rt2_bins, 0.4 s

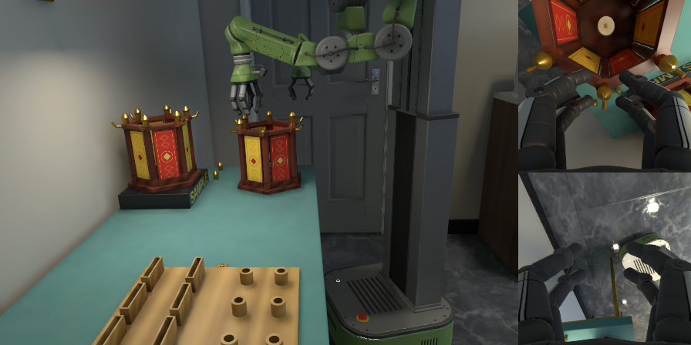R 152 -615 191, 0 0 -100, -90 43 0, 51, tips 18 -33 147, 18 33 147, -18 32 146, -18 -32 146. L 502 -28 244, -3 2 -100, 72 69 -1, 31, tips 18 24 147, 18 -23 147, -18 -22 147, -18 23 147. Base. Camera 681 1294 455, -14 -94 -31, -98 17 -6

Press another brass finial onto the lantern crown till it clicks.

0 128 128 128 128 128 128 153 128 128 128 128 128 128 128 128 128 128 128 128 128 128 115 128 128 128 193 128 127 128 128 128 128 128 128 128 128 128 128 128 128 128
